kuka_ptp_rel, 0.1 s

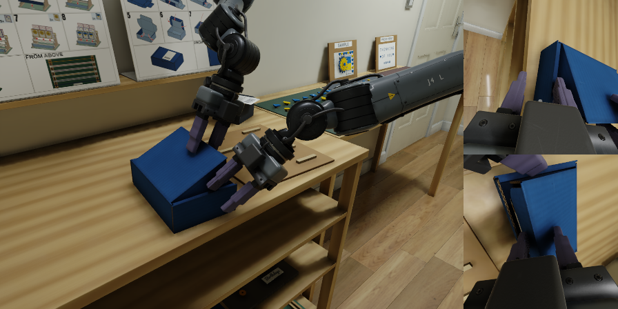R joints 40 19 -65 77 -43 -60 17, 549 -67 116, 43 -3 -90, 90 -6 43, 41. L joints 19 15 -46 69 -8 -28 64, 584 51 73, 64 -34 -69, -6 -92 40, 45. Torso joints 688. Base. Camera 913 476 423, -57 -69 -44, -78 62 3

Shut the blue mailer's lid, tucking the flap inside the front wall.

R: PTP_REL {A1 -0.03, A2 -0.05, A3 -0.49, A4 -0.27, A5 0.68, A6 0.23, A7 -0.21}
R: GRIP(40.0)
L: GRIP(44.0)
